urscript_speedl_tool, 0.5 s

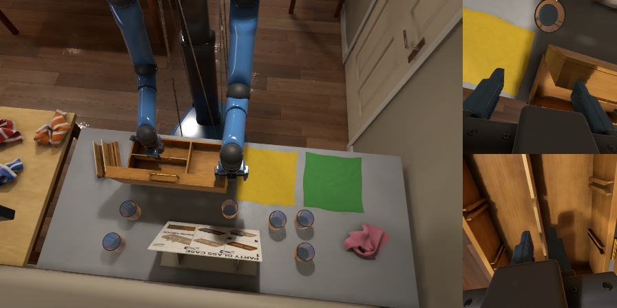R -347 1351 565, 0 100 0, -10 1 -100, 22. L 0 1150 388, 0 100 0, -100 0 -1, 94. Base. Camera 2255, 0 92 39, 100 0 0

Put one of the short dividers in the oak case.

speedl(in_tool([-0.085, -0.004, -0.053, 0.00, 0.00, 0.41]), a=5) # right
rq_move(195) # right
speedl(in_tool([0.000, 0.000, 0.000, 0.00, 0.00, 0.00]), a=5) # left
rq_move(0) # left
set_base([0.000, 0.000, 0.000])
